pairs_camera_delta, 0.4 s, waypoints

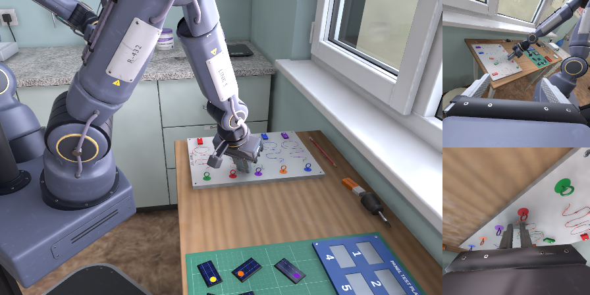R 60 51 873, 22 58 78, -87 -24 42, 14. L -277 -269 956, 72 62 -32, -51 16 -84, 110. Camera 500, 0 -86 -50

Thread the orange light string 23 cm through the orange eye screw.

R: position x=+0 y=+2 z=+1 rotation rx=-0.1 ry=-0.1 rz=+0.1 grip=-11 | L: position x=-1 y=+0 z=+0 rotation rx=+0.1 ry=+0.0 rz=+0.0
